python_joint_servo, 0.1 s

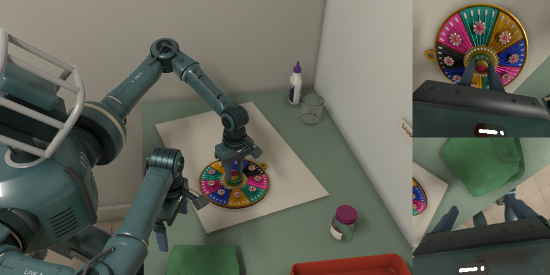R joints 103 8 -83 100 -75 97 -86, 349 45 153, 0 0 -100, 0 -100 0, 110. L joints -36 115 25 110 105 -71 -10, 402 380 47, 0 0 -100, -64 -77 0, 30. Torso joints 150. Base. Camera 672 -567 963, -28 73 -62, 94 33 -3
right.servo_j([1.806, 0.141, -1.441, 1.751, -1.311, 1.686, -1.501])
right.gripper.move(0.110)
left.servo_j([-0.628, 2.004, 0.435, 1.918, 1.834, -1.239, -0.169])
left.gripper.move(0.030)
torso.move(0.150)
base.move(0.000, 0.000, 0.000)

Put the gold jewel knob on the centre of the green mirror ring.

right.servo_j([1.806, 0.140, -1.441, 1.749, -1.311, 1.686, -1.501])
left.servo_j([-0.650, 1.986, 0.463, 1.918, 1.816, -1.254, -0.634])
left.gripper.move(0.000)
